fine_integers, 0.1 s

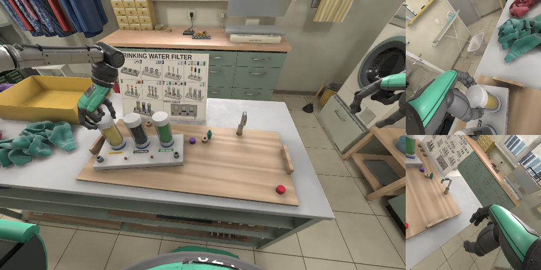R 458 -376 1131, 2 1 -100, 86 50 2, 44, tips 15 17 124, 24 76 125, 7 76 126, -10 40 66, -21 39 60. L 458 411 1030, 0 0 -100, 78 -63 0, 52, tips 15 -12 125, 24 -79 125, 6 -79 125, -9 -40 60, -21 -39 54. Base. Head 7 45. Camera 99 10 1393, 67 9 -74, 12 -99 -1
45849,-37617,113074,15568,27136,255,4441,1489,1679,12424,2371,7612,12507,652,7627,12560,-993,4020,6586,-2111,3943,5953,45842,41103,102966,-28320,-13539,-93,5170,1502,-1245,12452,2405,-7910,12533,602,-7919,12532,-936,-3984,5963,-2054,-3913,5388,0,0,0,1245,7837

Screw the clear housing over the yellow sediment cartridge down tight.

45842,-37614,113080,15568,27136,257,4462,1520,1629,12382,2372,7608,12509,648,7622,12564,-999,4033,6593,-2157,3863,5957,45845,41103,102951,-28340,-13501,-97,5877,1505,-763,12453,2411,-8428,12533,600,-8436,12526,-949,-4003,6069,-2021,-3916,5449,-2,10,1,1251,7835
